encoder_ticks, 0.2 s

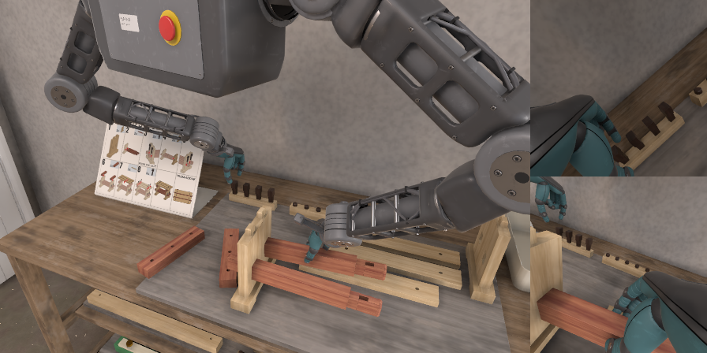R joints -6 63 -74 113 -47 -25 110, 169 -171 121, -11 31 -94, 94 34 0, 25, tips 15 27 124, 24 67 125, 6 67 125, -10 43 56. L joints -22 41 -40 116 -28 -58 76, 300 205 150, 6 3 -100, -99 -14 -6, 22, tips 15 -21 124, 15 -73 125, 6 -43 74, -10 -41 66. Torso joints 625. Base. Camera -436 -517 721, 68 55 -49, 63 -78 0
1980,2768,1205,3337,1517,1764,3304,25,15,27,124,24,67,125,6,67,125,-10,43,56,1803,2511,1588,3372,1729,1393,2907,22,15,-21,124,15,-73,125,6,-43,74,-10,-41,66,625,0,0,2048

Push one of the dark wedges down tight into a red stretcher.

1981,2769,1204,3339,1520,1764,3302,10,17,43,119,22,59,123,6,61,123,-10,43,56,1869,2454,1613,3293,1800,1394,2897,22,15,-21,124,15,-73,125,6,-43,74,-10,-40,65,625,0,0,2048
